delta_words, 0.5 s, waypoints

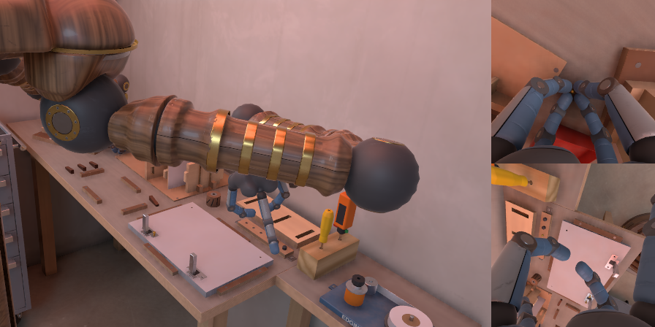R 98 605 1038, 20 95 24, -95 25 -21, 19, tips 0 -20 163, 144 0 160, 0 19 163, -143 0 160. L -458 804 1815, -1 100 1, -87 0 -49, 11, tips 0 15 178, 16 0 178, 0 -16 178, -16 0 178. Base. Camera 822, 4 41 91, 99 -10 0

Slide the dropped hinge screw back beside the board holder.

R right 0 open 1t500499500i503500497m500500500r496500496 L left 8 up 1 near 12 cw 1 tipleft 1 open 1t500501501i500500500m500500500r500500500 B500500500
